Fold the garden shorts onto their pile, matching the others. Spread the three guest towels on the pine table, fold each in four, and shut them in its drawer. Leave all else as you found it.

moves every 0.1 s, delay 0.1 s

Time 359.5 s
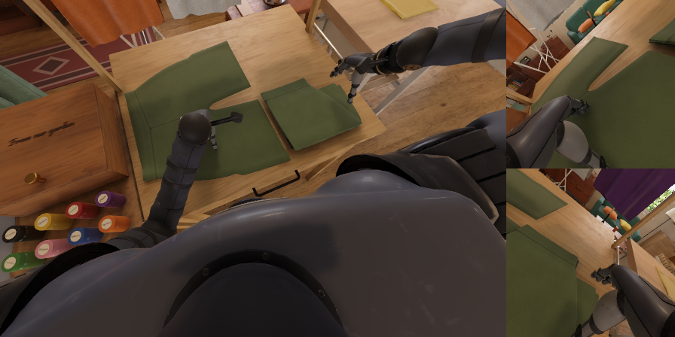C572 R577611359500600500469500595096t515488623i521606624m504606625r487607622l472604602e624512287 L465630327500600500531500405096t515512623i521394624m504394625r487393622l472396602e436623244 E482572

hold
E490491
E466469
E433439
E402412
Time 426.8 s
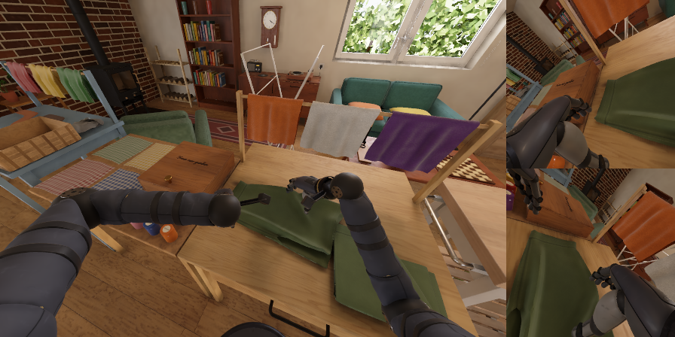C542 R544623347496600509450490586086t515496625i521597626m504597625r487598621l473596607e589622265 L485623334498600509530510405086t515504624i521403625m504403625r487402621l473404607e413578305 E500541

R508504517499490500500 L531504501499494500500
R507504516499489500500 L529504500499494500500e536504510
R507505516499489499500 L528505499498493499500e534497510
R506506515498489499500 L527505499498493499500e534493509
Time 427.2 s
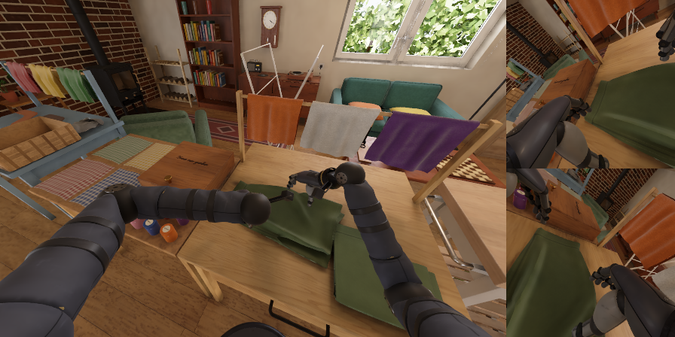C542 R548625355495600506436492577086t515496625i521597626m504597625r487598621l473596607e591618271 L498625334497600507539507408086t515504624i521403625m504403625r487402621l473404607e429578310 E500541

R505506515499489499500 L527506499499492499500e534494507
R504508515500488499500 L526509498499491499500e534495505
R502511514499487499500 L524511498499490499500e533500502
R500512515499486499500 L523512498499490499500e532506499
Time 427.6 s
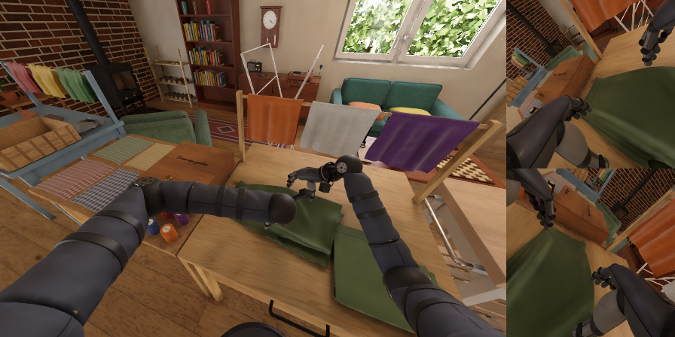C542 R550629360496600504425494566086t515496625i521597626m504597625r487598621l473596607e592615275 L509629333497600505550506414086t515504624i521403625m504403625r487402621l473404607e441577312 E500541

R498514515500487499500 L522514498499490499500e530511496
R497516515500487499500 L522516498499490499500e529512494
R497517514499487499500 L521517497499490499500
R496517514499487499500 L520517496499490499500
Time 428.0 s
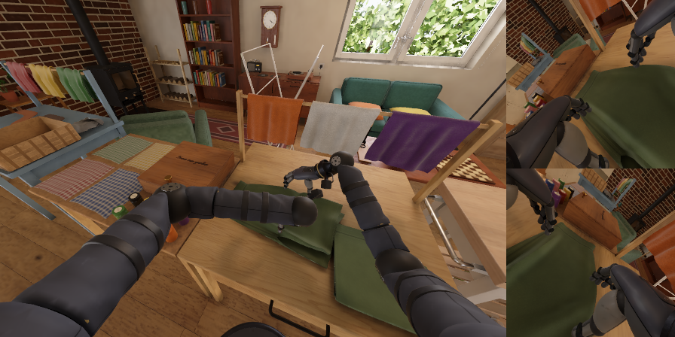C542 R549636368497600501412497547086t515496625i521597626m504597625r487598621l473596607e588609285 L520636332498600502565503424086t515504624i521403625m504403625r487402621l473404607e457582309 E500541

R496515512500489499500 L516515496499492499500
R496511508500491499500 L512511497500494499500
R498507505500495499500 L506507498500496500500
hold
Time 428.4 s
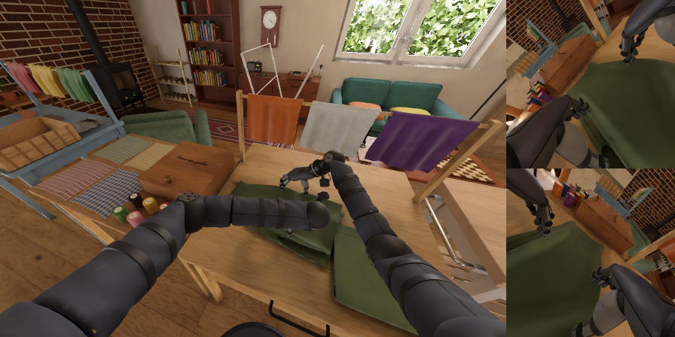C542 R547641372498600500406498534086t515496625i521597626m504597625r487598621l473596607e584606290 L525641330498600501572502431086t515504624i521403625m504403625r487402621l473404607e465586306 E500541

L500500499
hold
hold
R500501500499499500500 L503501506501500499500
R500502501498497501500 L508502516502501498500
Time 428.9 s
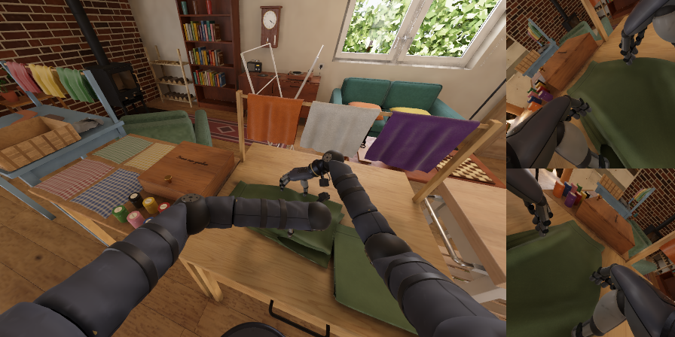C542 R548642372498600500406499534086t515496625i521597626m504597625r487598621l473596607e584605291 L526642331499600502572502431086t515504624i521403625m504403625r487402621l473404607e466586306 E500541

R500503501497497502500 L510504519502501498500
R501504501497497502500 L509505517502501498500
R501505501498497501500 L506505513503501498500
R500506501498497501500 L504506509503501498500
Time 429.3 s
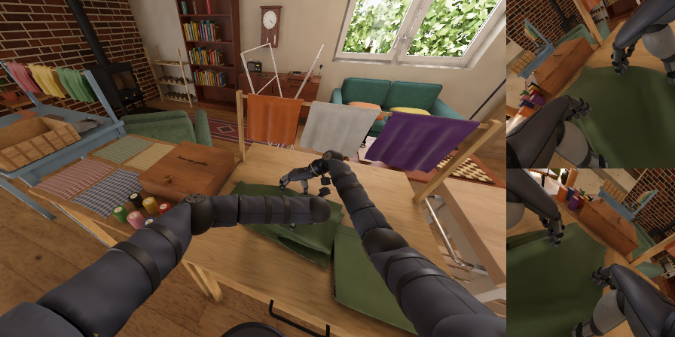C542 R548644372496600496404497529086t515496625i521597626m504597625r487598621l473596607e582603293 L530644339502600505571502430086t515504624i521403625m504403625r487402621l473404607e468585305 E500541

R499507500 L503508505
R499510500499499500500 L502509503
R501512500 L501510502
R501510500 L501511501
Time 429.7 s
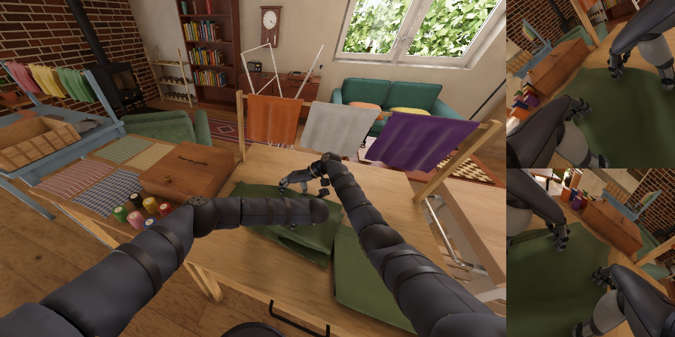C542 R548648372495600494404497527086t515496625i521597626m504597625r487598621l473596607e580602294 L531648341503600506571502429086t515504624i521403625m504403625r487402621l473404607e470587304 E500541

R500509500 L500510500
R500508500 L500508500e500509495
R500506500 L500506500
R499505499 L500505499
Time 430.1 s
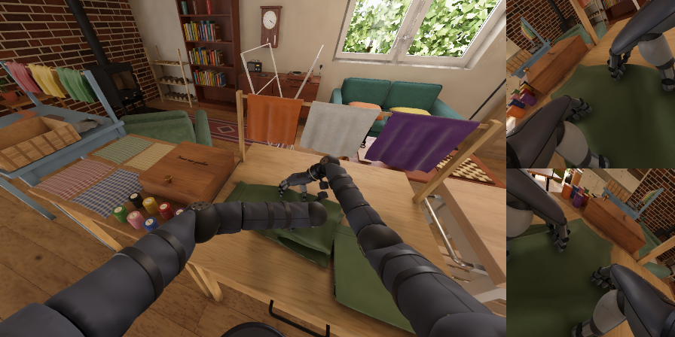C542 R548651373496600494404497527086t515496625i521597626m504597625r487598621l473596607e580603294 L531652341503600506571503429086t515504624i521403625m504403625r487402621l473404607e471590302 E500541

R499505499 L500505500
R500505500 L500504500
L500502500
R500501500
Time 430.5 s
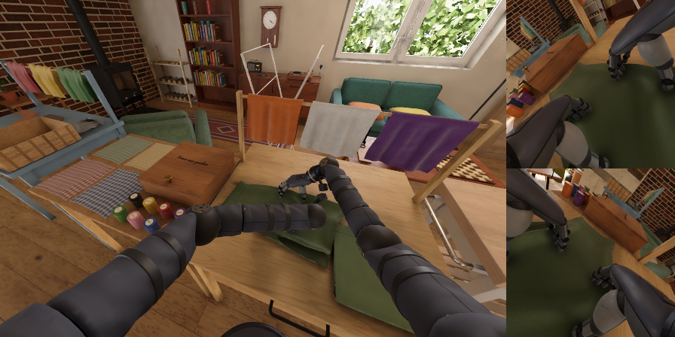C542 R548653373496600494404497527086t515496625i521597626m504597625r487598621l473596607e579603295 L531653341503600507571503429086t515504624i521403625m504403625r487402621l473404607e471591302 E500541

L500501500
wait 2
Rt500500499
hold
Lm499500500
Rt500507500i500496500m500495500r500494500l500495502 L500501500t500495500i500505500m500505500r500506500l500505502
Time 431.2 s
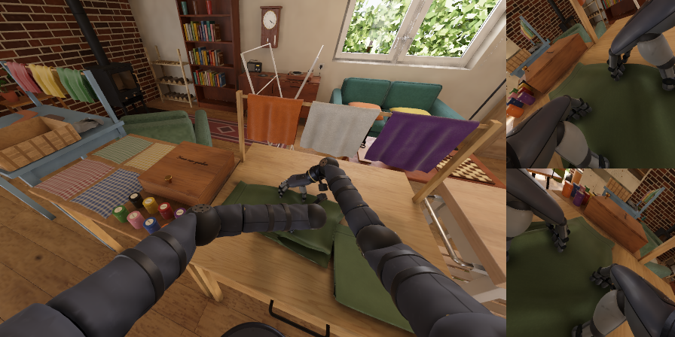C542 R548653373496600494404497527086t515496624i521597626m504597625r487598621l473596607e579603294 L531653341503600506571502429086t515504624i521403625m504403625r487402621l473404607e471591302 E500541

R500502500t500508501 L500502500
Rt500508501i500496500m500495500r500494500l500494502 Lt500495500i500505500m500505500l500505502
R500502500t500507501i500496500m500495500r500494500l500495501 L500502500t500494500i500505500m500505500r500506500l500505501
Rt500506500i500496500m500495500r500494500l500497500 Lt500494500i500505500m500505500
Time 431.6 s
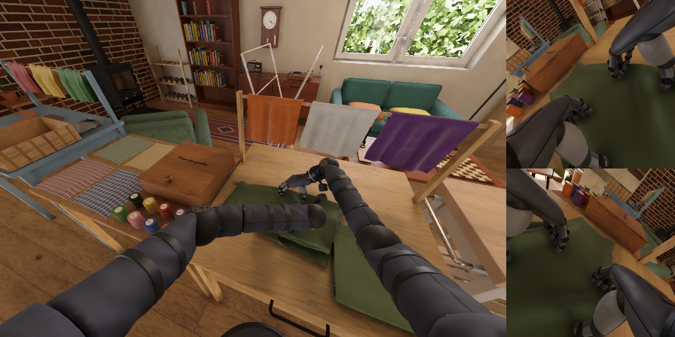C542 R548653373496600494404497527077t515501624i521592626m504594625r487591621l473586610e579603295 L531653341503600507571503429077t515500624i521409625m504406625r487409621l473411609e471591302 E500541

Ri500496500m500495500r500494500l499500499 Lt500494500i500505500m500505500r500505500l500504500
Rt500505500i500496500m500495500r500495500 Lt500493500i500505500m500505500r500505500l499504500
Rt500506500i500496500m500495500r500495500l499503498 Li500505500m500505500r500505500
Rt500506500i500496500m500495500r500495500l499503498 Lt500493500i500505500m500505500r500505500l500504500
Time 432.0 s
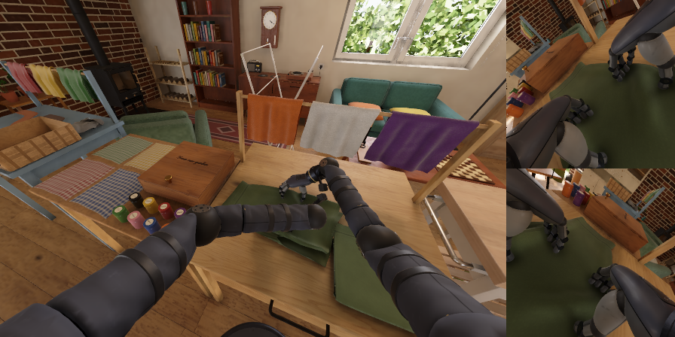C542 R548653373496600494404497527070t515504624i521587626m504590625r487584621l473583611e579603295 L531653341503600507571503429068t515496624i521415625m504410625r487415621l472417610e471591302 E500541

Rt500506500i500496500m500495500r500495500l499508498 Lt500493500i500505500m500505500r500505500l500504500
Rt500507500i500496500m500495500r500495500 Lt500493500i500505500m500505500r500505500
Ri500495500m500495500r500495500 Lt500493500i500505500m500505500r500505500l500504500
Rt500507500i500495500m500495500r500495500 Lt500493500i500505500m500505500r500505500l500504500
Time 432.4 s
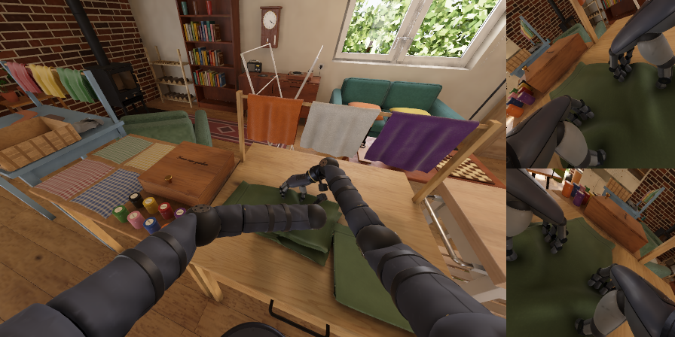C542 R548653373496600494404497527061t515508624i521583626m504586625r487578621l472590609e579603295 L531653341503600507571503429059t515491624i521420625m504414625r487421621l472421610e471591302 E500541

Ri500495500m500495500r500495500 Li500505500m500505500r500505500
Rt500506500i500495500m500495500r500495500 Lt500494500i500505500m500505500r500505500l500504500
Rt500506500i500495500m500495500r500495500 Li500505500m500505500r500505500l500504500
Ri500495500m500495500r500495500 Lt500494500i500505500m500505500r500505500l500504500
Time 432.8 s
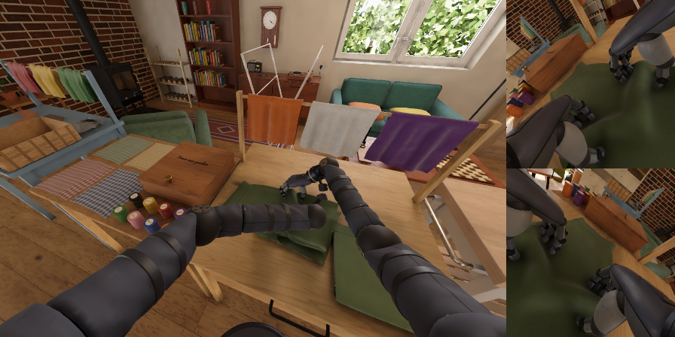C542 R548653373496600494404497527053t515512624i521577626m504582625r488572621l472590609e579603295 L531653341503600507571503429051t515487624i521425625m504418625r487427621l472426610e471591302 E500541

Rt500505500i500495500m500495500r500495500 Li500505500m500505500r500505500l500505500
Rt500505500i500494500m500495500r500495500 Lt500495500i500505500m500505500r500505500l500505500
Rt500505500i500494500m500495500r500495500 Lt501495500i500505500m500505500r500505500l500505500
Ri500494500m500495500r500495500 Lt501494500i500506500m500505500r500505500l500506500
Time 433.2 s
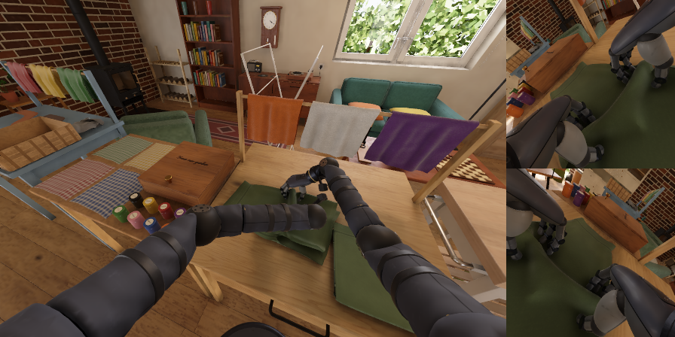C542 R548653373496600494404497527044t515515624i521571626m504577625r488567621l472590609e579603295 L531653341503600507571503429043t514485624i521431626m504422625r487433622l472432610e471591302 E500541

Rt500505500i500494500m500495500r500495500 Li500506500m500505500r500505500l500506500
Ri500494500m500495500r500495500 Lt500494500i500506500m500505500r500505500l500506500
Rt500505500i500493499m499495500r500495500 Lt500494500i500506500m499505500r500505500l501506500
Rt500505500i500493499m499495500r500495500 Lt500494500i500507500m499506500r500505500l501506500
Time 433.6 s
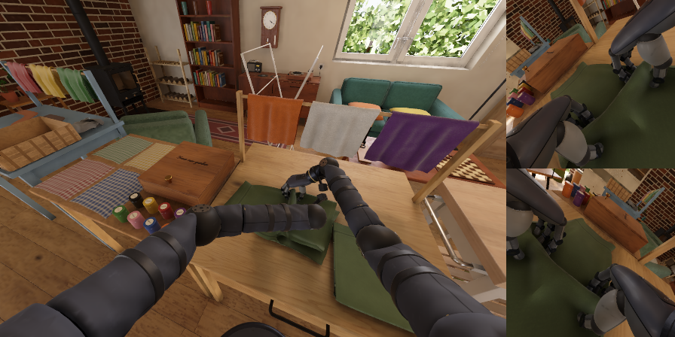C542 R548653373496600494404497527035t515517624i521564626m504572625r488561622l472590609e579603295 L531653341503600507571503429035t515481624i521437626m504425626r487438622l472440610e471591302 E500541

Rt500505500i500494500m500495500r500495500 Lt500494500i500507499m500506500r500505500l500506500
Rt500505500i500495500m500495500r500495500 Lt500493500i500508499m500506500r500506500l500506500
Rt500505500i500495500m500495500r500494500 Lt500493500i499508499m500506499r500506500l500506500
Rt500506500i500494500m500495500r500494500 Lt500492499m500506499r500506500l500506499
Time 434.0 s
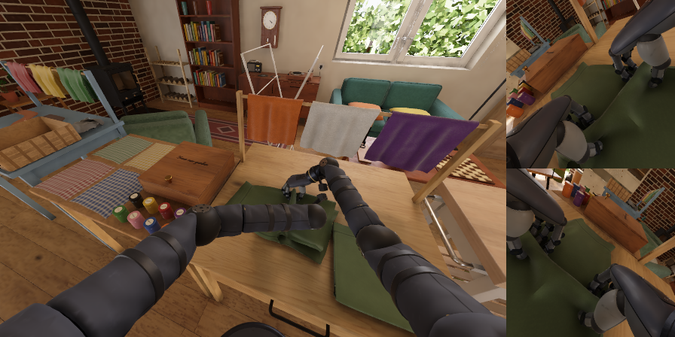C542 R548653373496600494404497527027t515520625i521558626m504566625r488555622l472590609e579603295 L531653341503600507571503429026t515478625i522443626m504431626r487445622l472447610e471591302 E500541

Rt500506500i500494500m500495500r500494500 Lt500494499i499508499m500506499r500506500
Rt499507500i500493499m500495500r500494499 Lt500496500i500508499m500505500r500506499
Rt499507500i500492499m500495500 Lt501498500i500508498m500505500r501505499
Rt499508499i500493498m500495500 Li500504498m500505500r501504499
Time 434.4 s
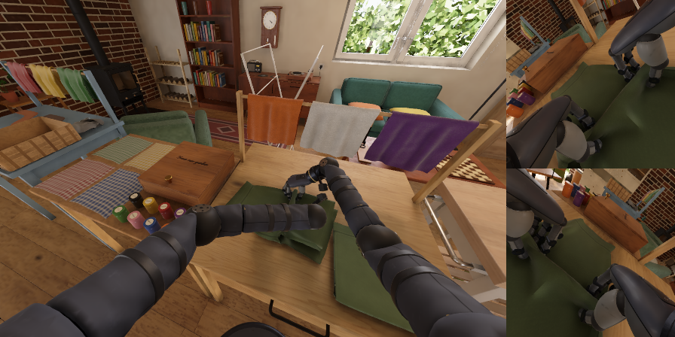C542 R548653373496600494404497527018t515524625i522553626m504560625r487549622l472590609e579603295 L531653341503600507571503429019t515476625i521448626m504437625r487450622l472451609e471591302 E500541

Rt500503499m500495500r500498500 Li500501499m500505500
Rm500495500 Lm500505500
Rm500495500 Lm500505500
Ri499496499m500494500 Lm500505500
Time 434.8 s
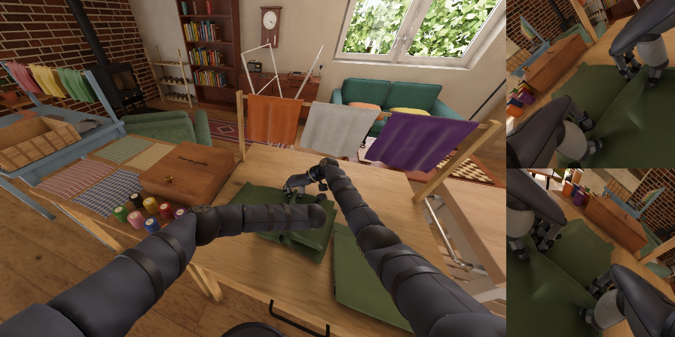C542 R548653373496600494404497527014t516524625i522550625m504555626r487547622l472590609e579603295 L531653341503600507571503429015t515476625i521450625m504442626r488452622l472451609e471591302 E500541

Rm500494500 L500503500500500500500m500506499
Rm500494500 Lm500506499
Ri500499500m500496499 Lm500506499
Rt501518496i499492497m500495497 Lm500506499
Rt502532490i498485493m501492495l501499500 Lt500486497i499505498m500503498
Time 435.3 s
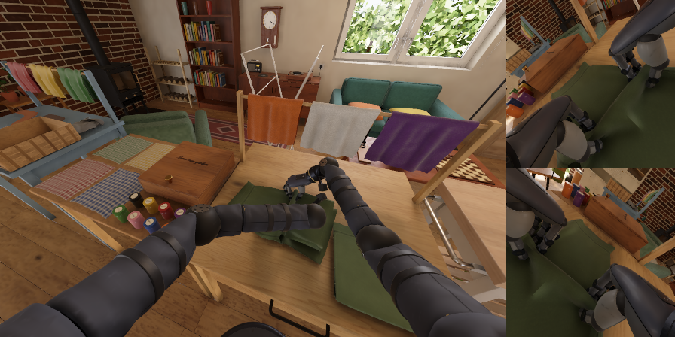C542 R548653373495600494404497527011t516524625i521549625m504551626r487547622l472590609e579603295 L531653341503600507571503429013t515477625i521451625m504446626r488452622l472451609e471591302 E500541

Rt503540484i497480490m501490494l501498501 Lt502472492i498513494m500506496
Lt504460485i498518491m500509495
Ri497479489l500498501 L500502500t504460483i498519490m500508496
R501500501m501490495 L500499500
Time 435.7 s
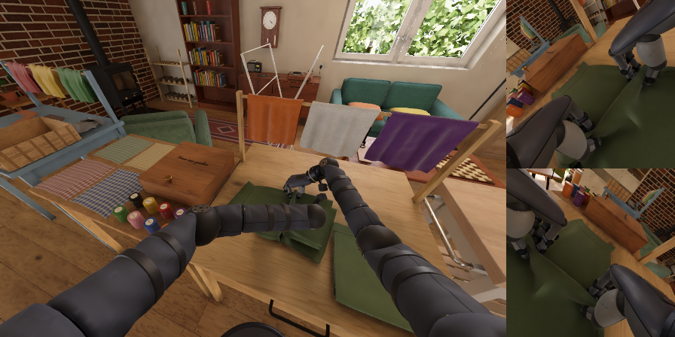C541 R547653373495600494404497527004t516530624i521549625m504549625r487547622l473589609e579603295 L531653341503600507571503429004t515470624i520452625m504451623r488452622l472451609e471591302 E500541

R501496501t503536484i497478489m501489495l500499500 L500495500t504463483m501507497
R500490501l500501500 L499490501t504463483
R500485500 L499485500m501508496
R500482500 L500483499t504463483m501509496
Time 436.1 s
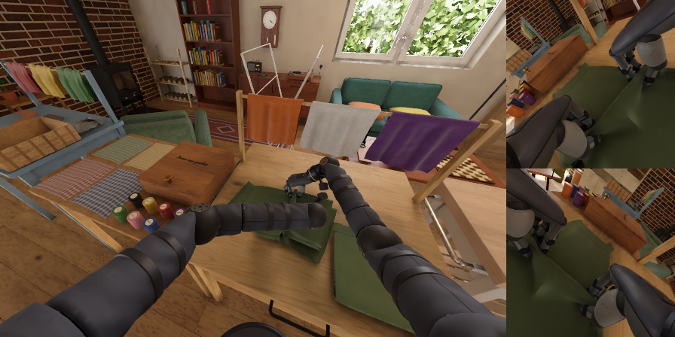C542 R548651372496600494404497527004t516530624i521549625m506548625r487547622l472586610e580603294 L531651341503600507571503429003t516468624i521450626m504450624r488452622l472451609e470590302 E500541

R500483500 L500483500
R500483500 L500483500
R500483500 L500484500
R500483500 L500484500t503463482
